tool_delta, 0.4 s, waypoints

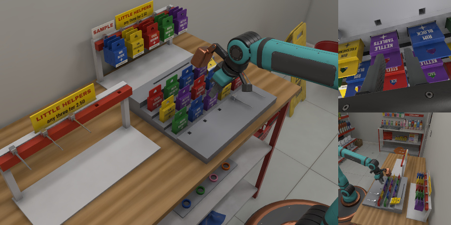R 179 737 914, -26 94 24, -69 -1 -72, 30. Camera 854, 1 68 74, 100 -2 0

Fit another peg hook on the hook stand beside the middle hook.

R540393526501499499500
